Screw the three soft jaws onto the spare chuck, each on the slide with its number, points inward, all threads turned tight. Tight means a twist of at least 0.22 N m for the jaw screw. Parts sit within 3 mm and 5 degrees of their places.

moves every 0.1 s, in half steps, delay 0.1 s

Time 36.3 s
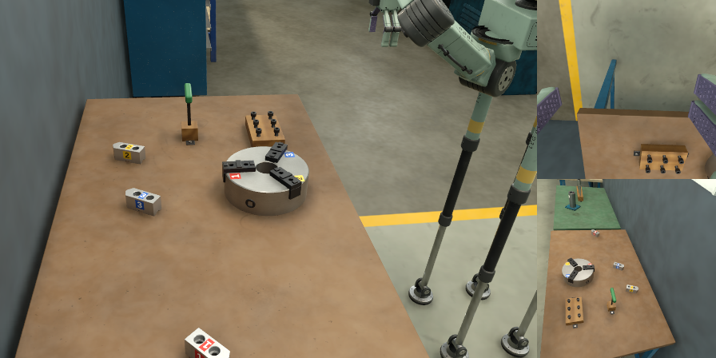C533 R587618624500600500520500402120e589577536

hold
B502502500
B509506499
B518511499
B527517498
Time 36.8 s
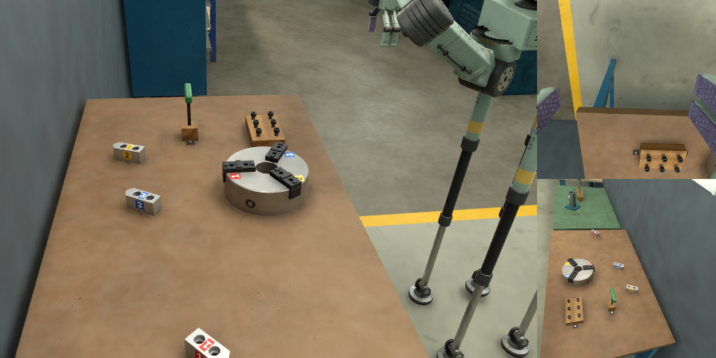C533 R585618623500600500520500402120e588577535

B535522497
B543527497
B549531497
B555534496
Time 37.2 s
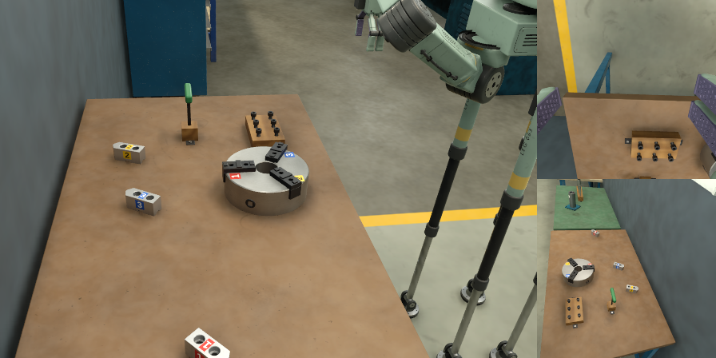C533 R572618611500600500519500402120e576577525

B557536495
B559537496
B559538496
B558537496
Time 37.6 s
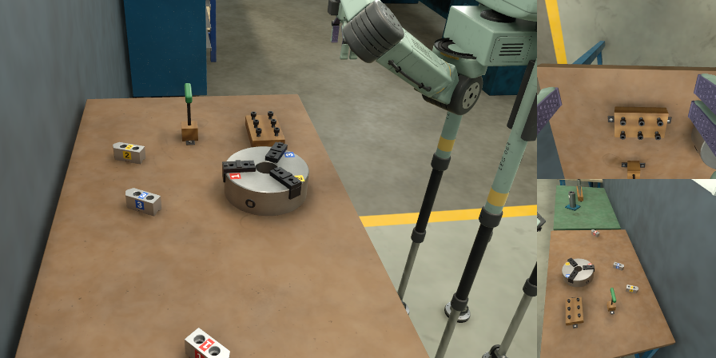C533 R552618593500600500518500402120e555577507

B555535496
B552532496
B548529496
B541525497
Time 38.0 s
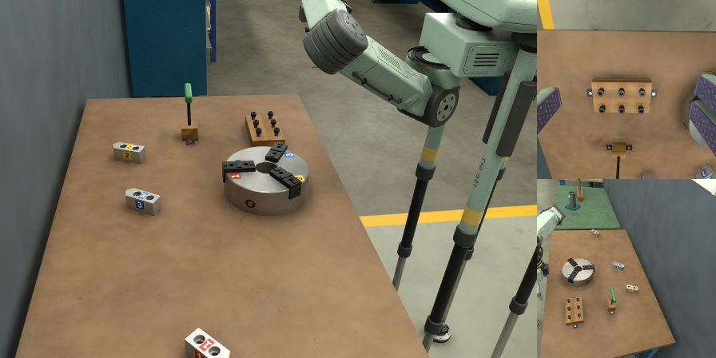C533 R532618576500600500517500401120e534577489

B533521498
B525516498
B515510499
B506504499
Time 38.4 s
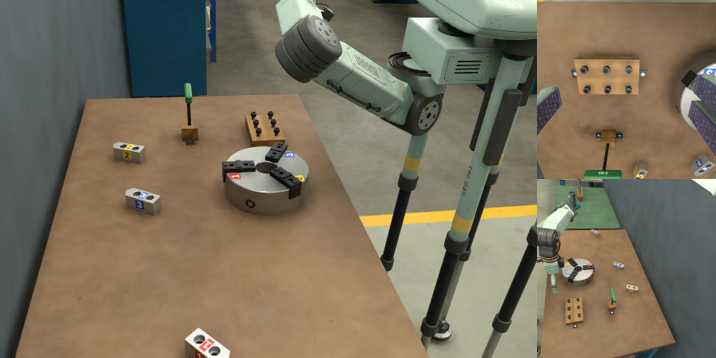C533 R521618566500600500516500401120e521577479

hold
hold
hold
hold
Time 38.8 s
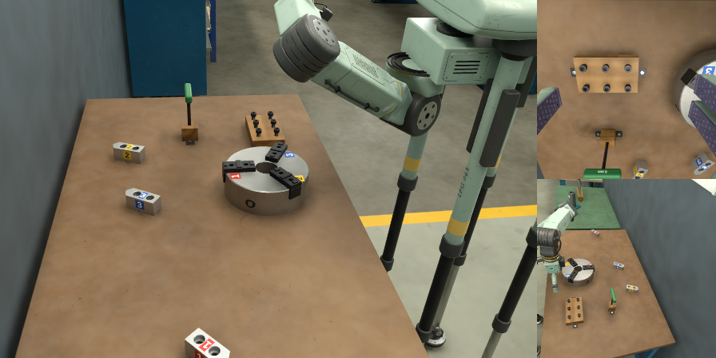C533 R521618566500600500516500401120e520577478

hold
hold
R479502494500484500460e492514498
R456506487500468500460e488526492
R430510481500448500460e498516485
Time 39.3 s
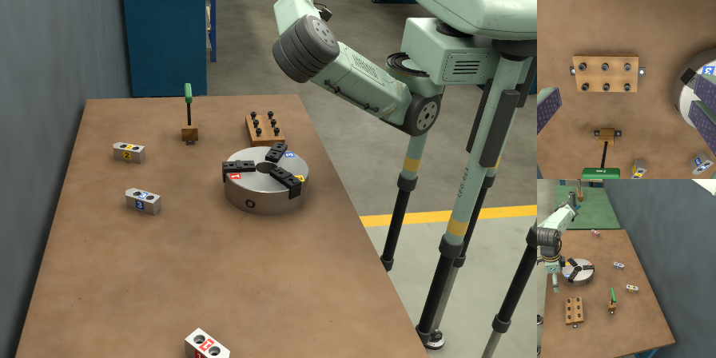C533 R519618566500600500520500402119e519578478

R413512476500434500460e509504484
R400514472500422500460e500516485
R392516470499418502460e497514491
R386516468499414502464
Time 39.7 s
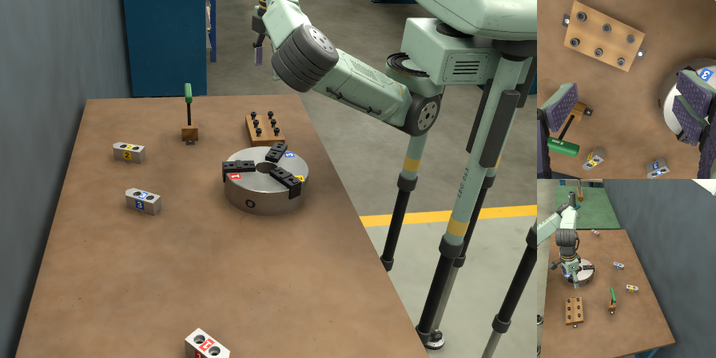C533 R503621561501600500560500420090e519582475

R386514468499414502500e496506501
R391514468499414502500e485518508
R388516469499414502500e483514514
R386516468499414502500e488498519
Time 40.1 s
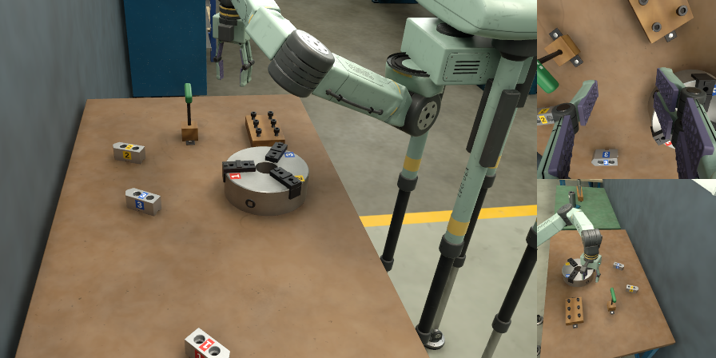C533 R480624555501600500595499469055e517584475

R390514471499416502500e488494528
R388514471499416504500
R390514471499416504500
R390514471499416504500
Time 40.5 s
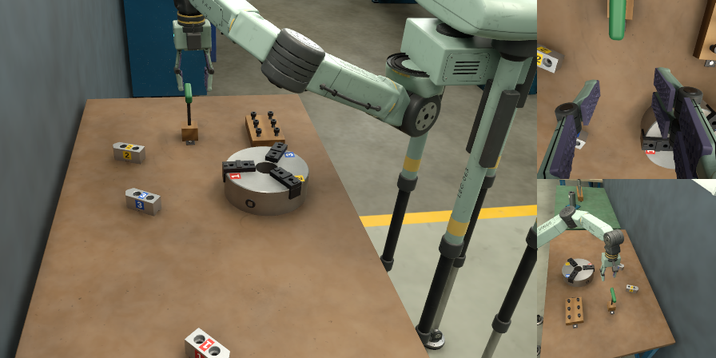C533 R456627548501600500595499530054e514584481

R390516471499416502500
R391520472499418502500
R394532471499420504500
R413556478499434504500
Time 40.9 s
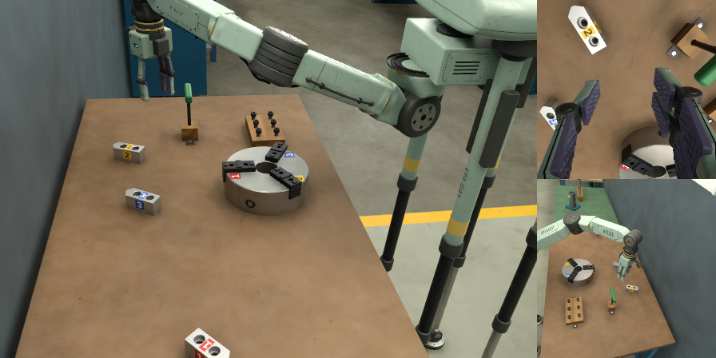C533 R434631542502600500561499579054e507587493

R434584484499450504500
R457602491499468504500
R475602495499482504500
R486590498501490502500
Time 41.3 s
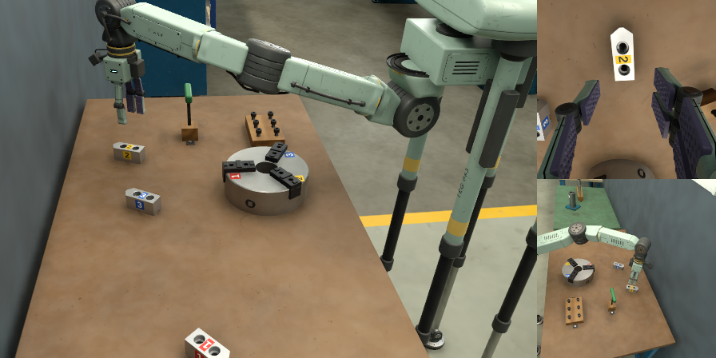C533 R419646538501600500527500596054e501597501

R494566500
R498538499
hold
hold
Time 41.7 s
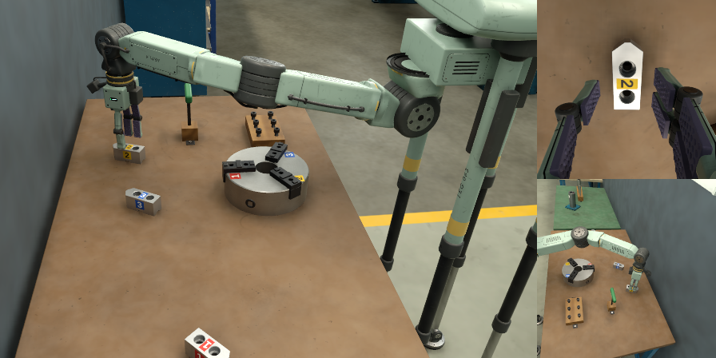C533 R417661537500600500523500597054e499603499

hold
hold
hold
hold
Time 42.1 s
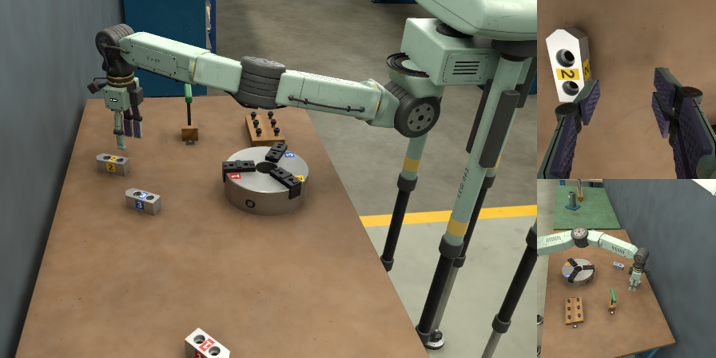C533 R417661537500600500523500597054e499603499

hold
R492500483
R484500464
R475502445498500499500
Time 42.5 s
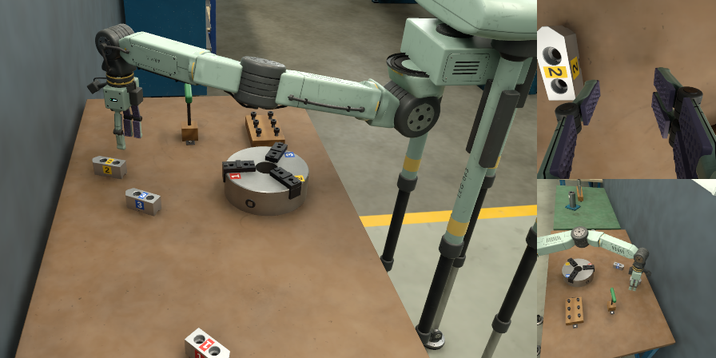C533 R417661536500600500523500597054e499603499

R471502437
R475502445
R481500459
R488500478
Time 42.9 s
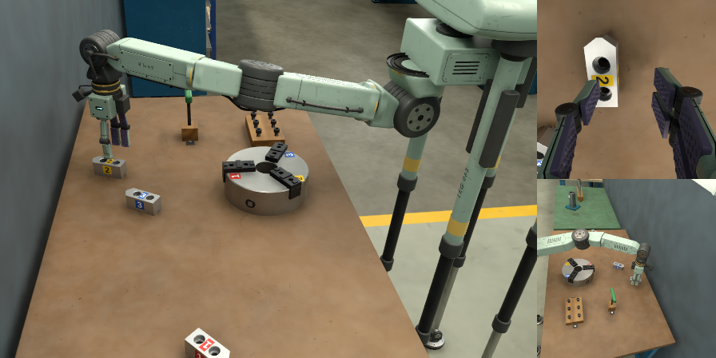C533 R412661524500600500523500597054e498606501

R495500490
hold
hold
R498504493
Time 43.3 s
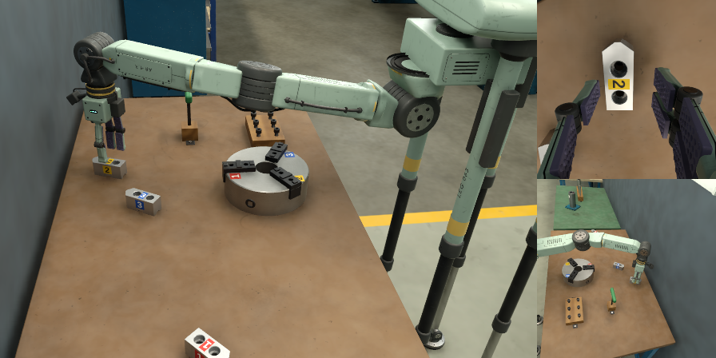C533 R410661521500600500523500597054e498607502

R493510488500498500492
R495520488
R497526497
R500530500
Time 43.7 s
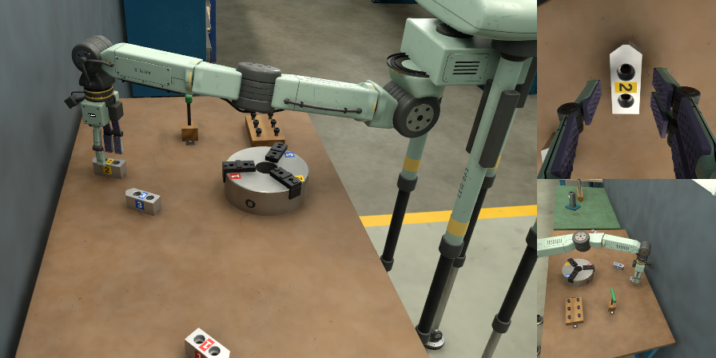C533 R409663519500600500522500597048e498608502

R499530502
R500522500
R500512500
hold
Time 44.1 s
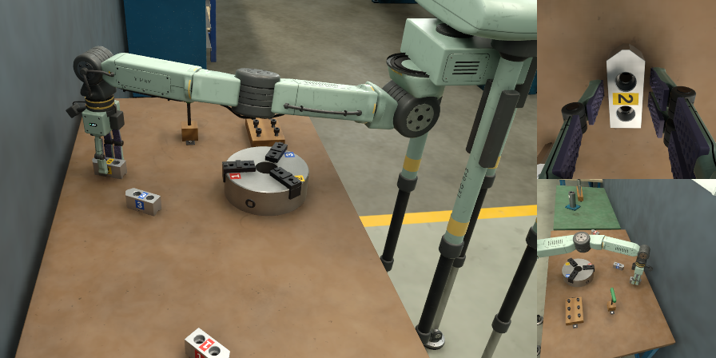C533 R409669520500600500522500597046e497610501

R500502500
hold
R500500500500500500476
hold
hold
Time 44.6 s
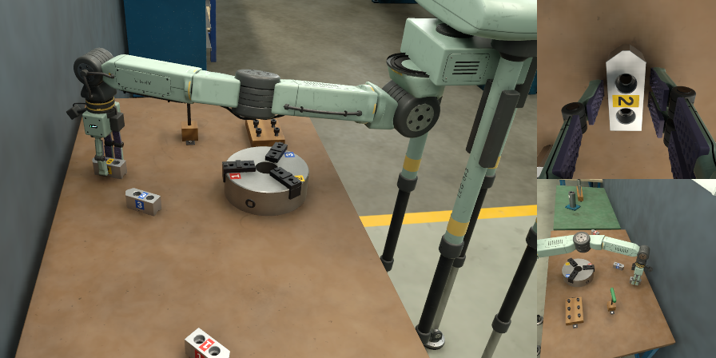C533 R409669520500600500522500597046e498611501

hold
hold
hold
hold
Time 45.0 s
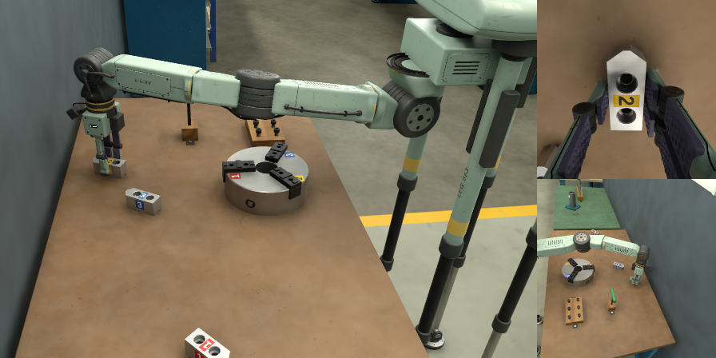C533 R409669520500600500522500597032e498611501

hold
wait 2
R500476500
R504450499
R520424496499504502500
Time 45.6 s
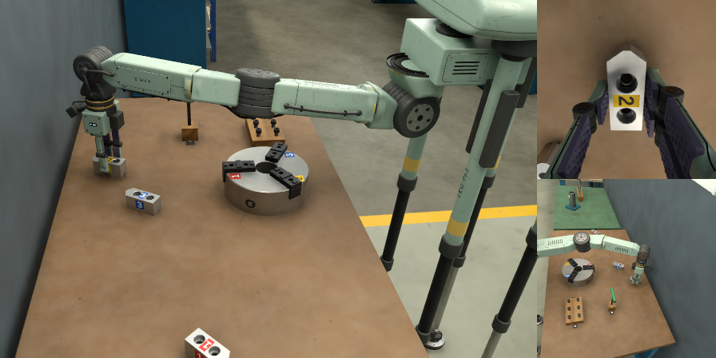C533 R409667520500600500522500597032e498610501

R543416490500510500500
R570430481500518500500
R594452478501524498500
R607472476501524498500
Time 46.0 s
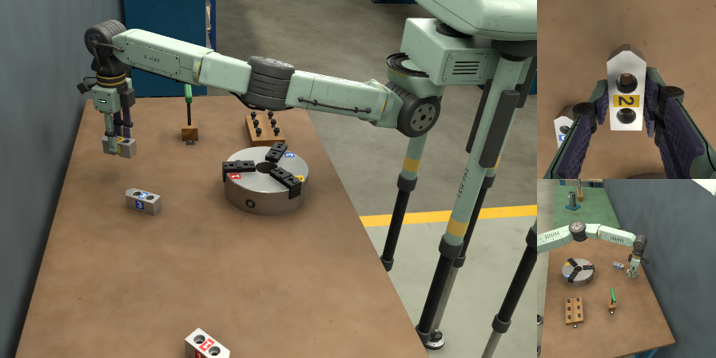C533 R420652517499600499531501595032e503600490

R610476474501526496500
R607476476501526496500
R607476476501526496500e568492418
R607476476501526498500e569502422
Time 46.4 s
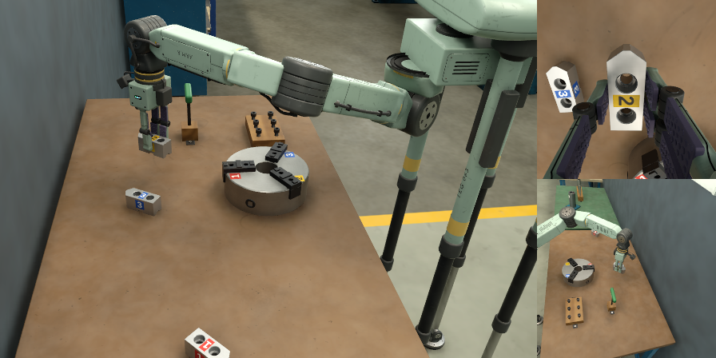C533 R442647512499600499548501588032e518591468

R608480474501526498500
R610480474501524496500
R607484476501520496500
R609490476501518498500
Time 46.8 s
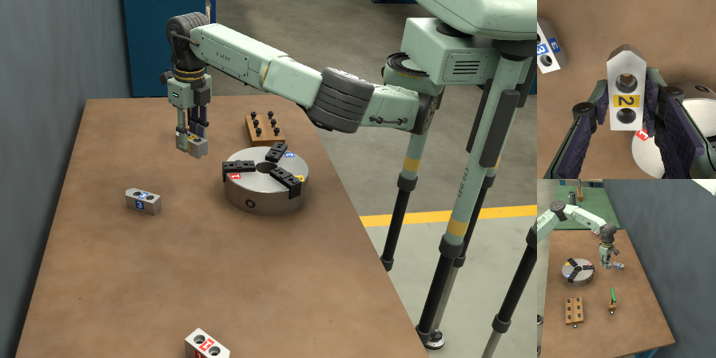C533 R465643507499600500563501578032e534590453

R608494474501514498500
R610496474501512496500
R612498475501512496500
R612500475501512498500
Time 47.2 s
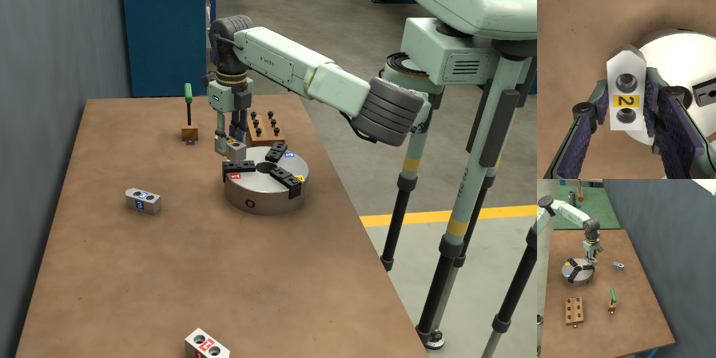C533 R487642502499600500570501571032e552590443

R610500474501510498500
R603500476501510498500
R594502478501510498500e592510484
R567514484e569508491
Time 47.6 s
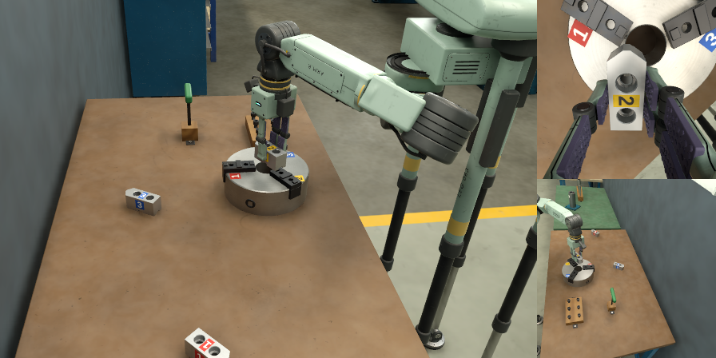C533 R509642497499600500576501565032e573593436

R538526491e538508497
R513526498501502498500
R502514499
hold
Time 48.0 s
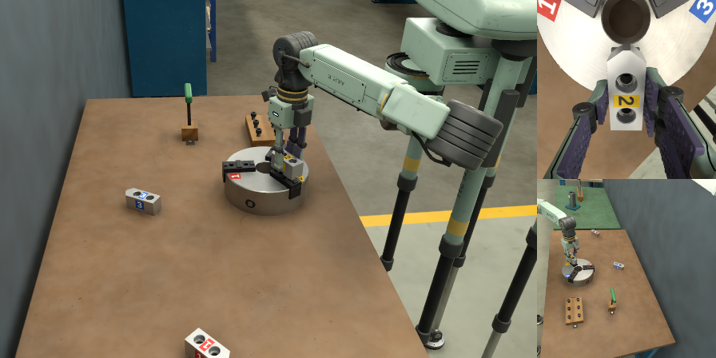C533 R516646495500600500577500564032e583595435

hold
hold
R498502499
R498506499
R498508499
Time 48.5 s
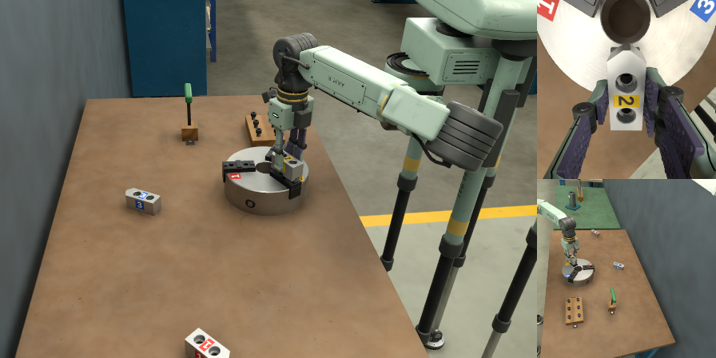C533 R516647495500600500577500564032e583595434

R500508500
R500508500
R500508500
R500508500
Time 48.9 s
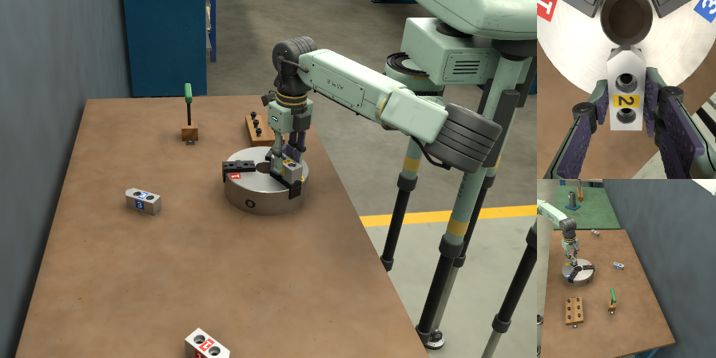C533 R516649495500600500577500564032e582596434

hold
hold
R500502500501500498514
R500496500
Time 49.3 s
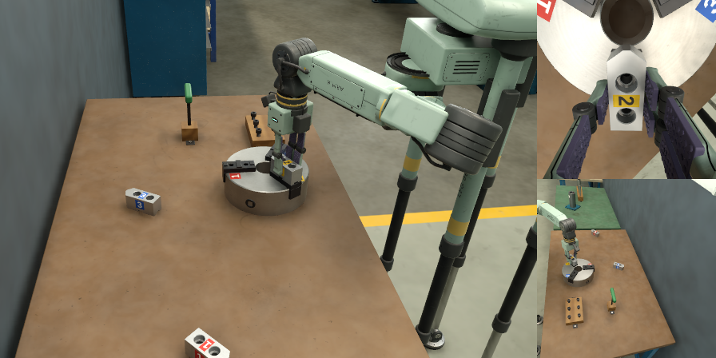C533 R516649495500600500577500564032e582596434

R500474500500500500500
R499450496500500500514
R490446470500498500500
R480456440500496500500
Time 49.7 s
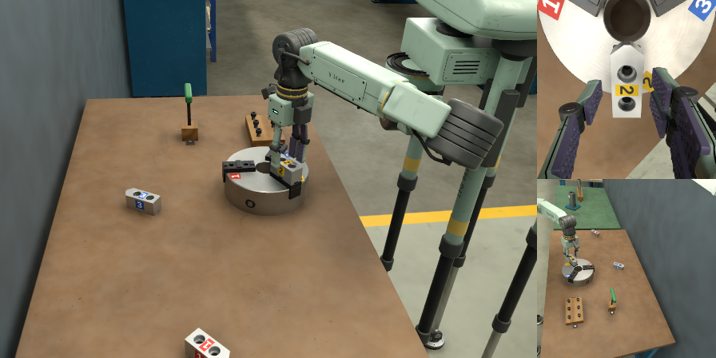C533 R516643494500600500577500564053e583594435

R474476411500496500500
R469492395500494500500
R466506390498494499500
R467512392498494499500e518500501
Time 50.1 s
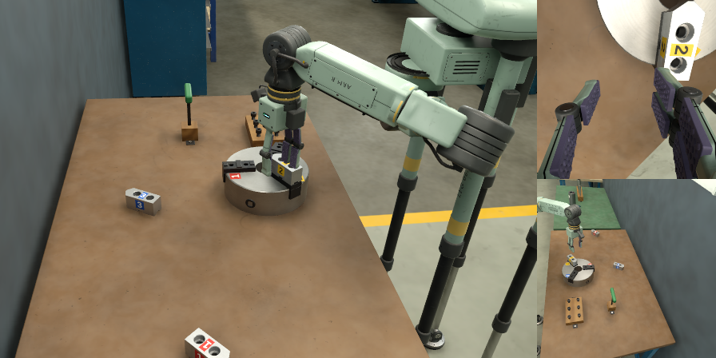C533 R510638475500600501575500566054e588597434

R467516392498494499500e519484506
R468518390498494501500e510492503
R466518390498494501500
R467520392
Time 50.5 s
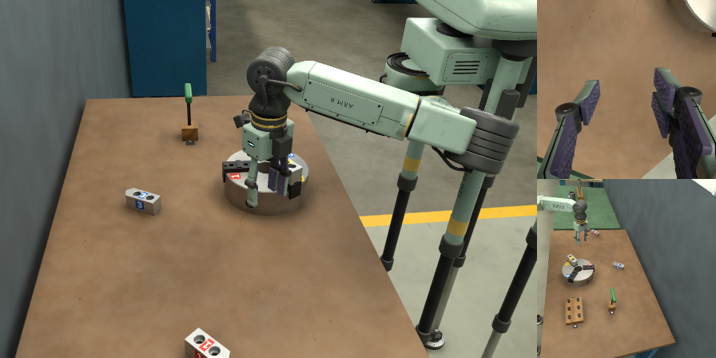C533 R503642453500600501572499569054e590596434

R467520392498496501500
R465520392498494501500
R465520392498494501500
R464520389498494501500
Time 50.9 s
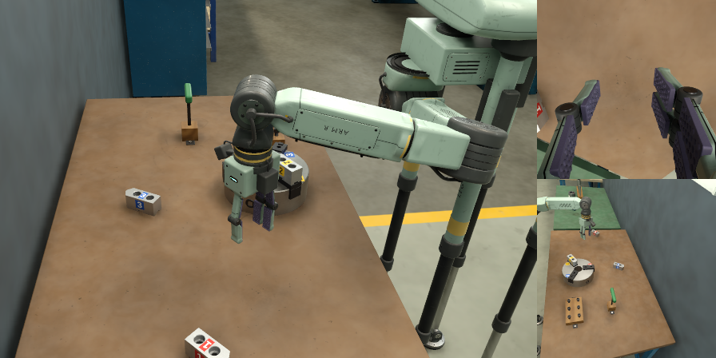C533 R497645431501600501569499572054e586600433

R466520390498494501500
R467520394498494501500
R465520392498494501500
R465520394498496501500
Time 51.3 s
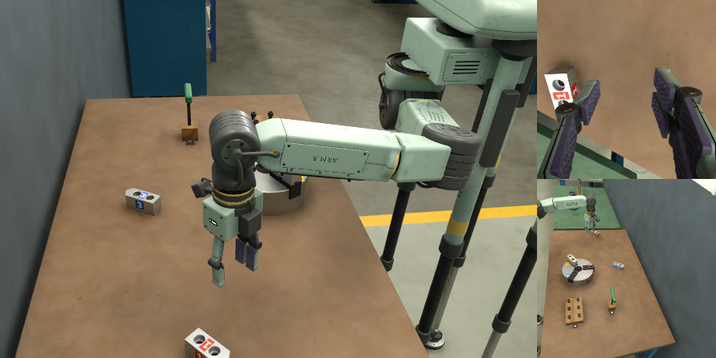C533 R490650408500600501566499575054e577603432

R466524396496496501500
R468530403496494501500
R477540437
R489546467
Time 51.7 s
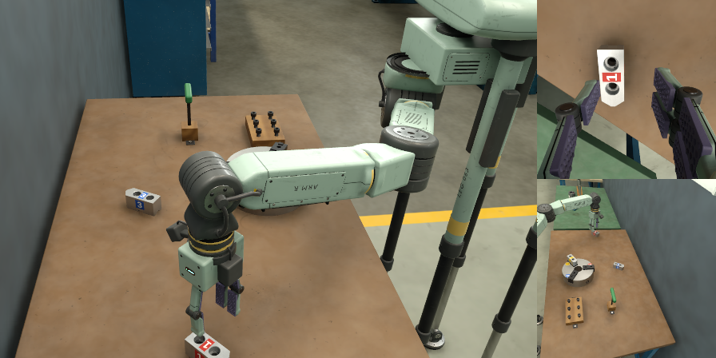C533 R484655388500600501563499577054e561607435

R495532490
R497512497
hold
R500500500
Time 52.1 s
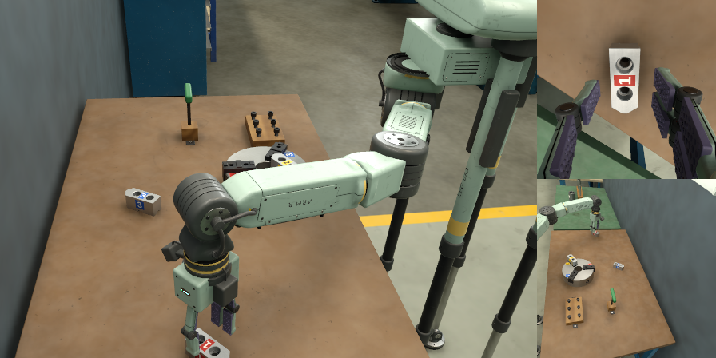C533 R483660385500600500563500577054e558610435

R500504500500500500492
R501518498
R499534498
R499538498
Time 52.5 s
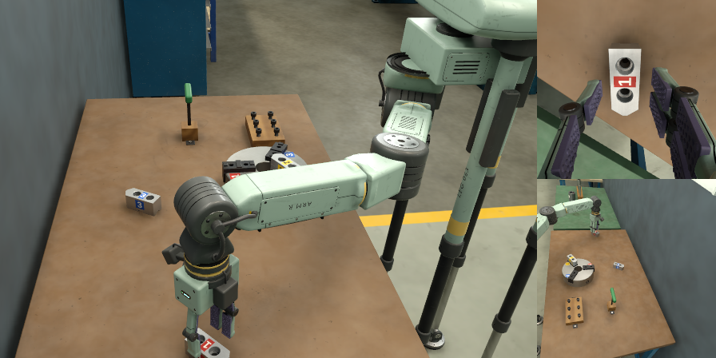C533 R483663385500600500563500577047e558611435

R498532499
R500524500
R500514500
hold
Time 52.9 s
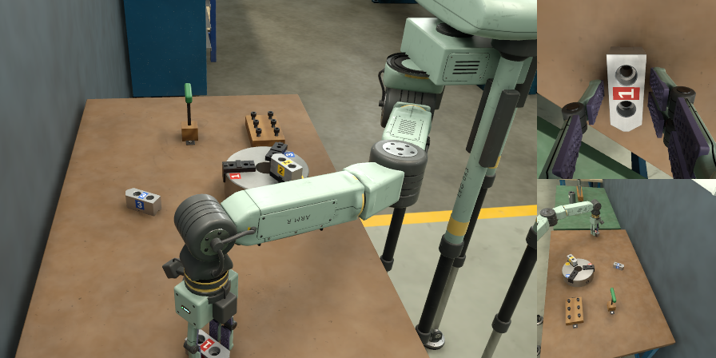C533 R483669385500600500563500577046e558614434

hold
R500500500500500500476
hold
hold
hold
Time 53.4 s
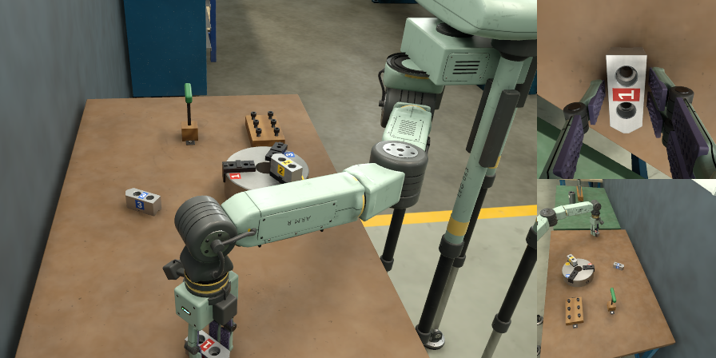C533 R483669385500600500563500577041e558614434

hold
hold
hold
hold
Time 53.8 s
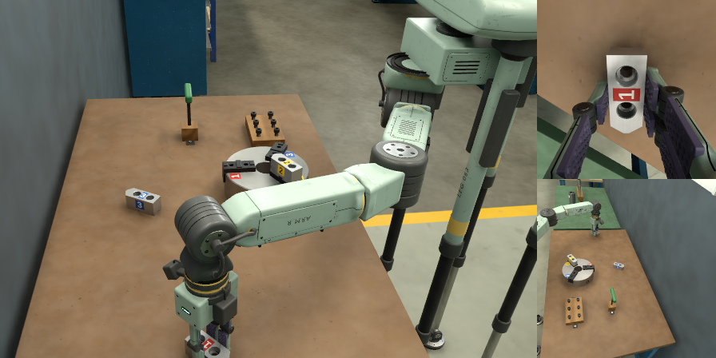C533 R483669385500600500563500577032e558614434

R499474502
R500444506500498500500
R500420527499494502500
R504418556500488500500
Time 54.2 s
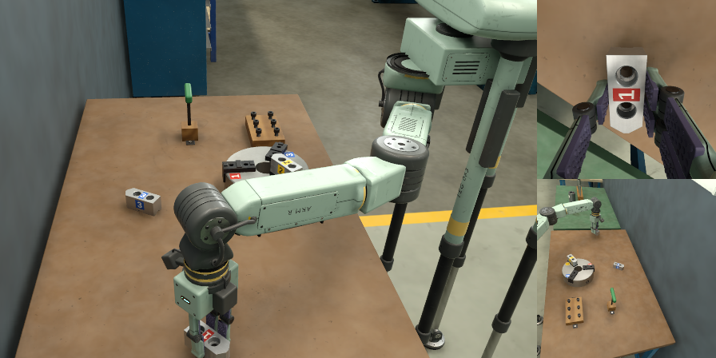C533 R483662386500600500562500578032e558612435

R506436585500480500500
R508462607500474500500
R508480615502472499500
R508482621502472499500
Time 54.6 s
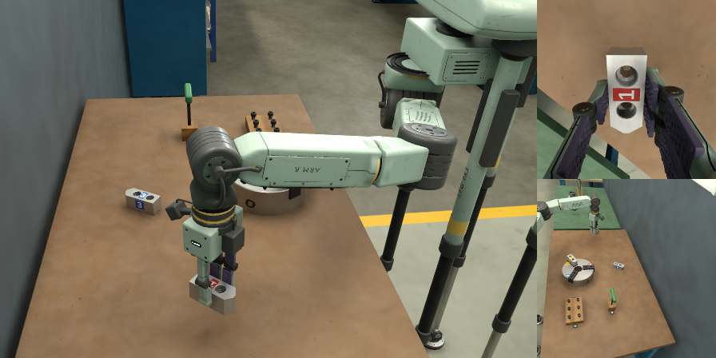C533 R484651404500600498550502586032e568604433

R508484621502472499500
R508484619502472501500
R508482619502470501500
R509484617502470501500
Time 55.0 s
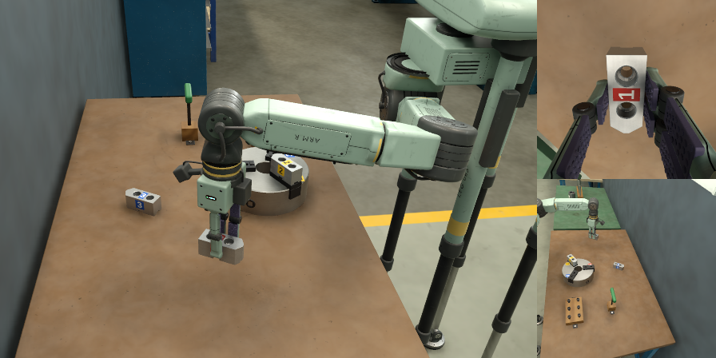C533 R486648429500600498532502595032e575600433

R506484619502472499500
R506484621502472499500
R506482619502472501500
R506484619502472501500
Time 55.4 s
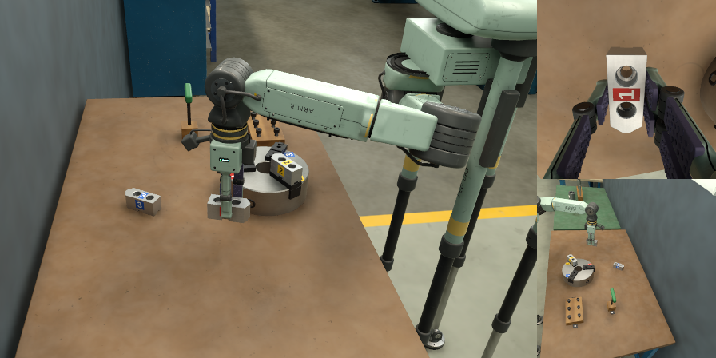C533 R487645453500600499512501599032e575595435

R508486621502474501500e473476513
R507488623502478501500e465482513
R508494621502480501500e454504507
R506496619502484499500e445504511
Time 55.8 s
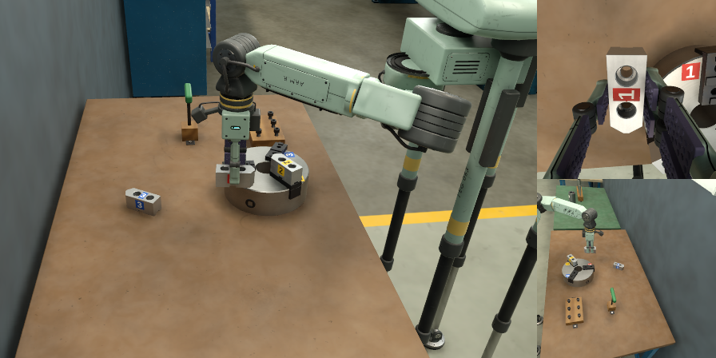C533 R489642478500600499495501600032e570589438

R507500617502486499500e440496518
R505500608502488501500e437508517
R506514579502490501500e447522509
R503526547
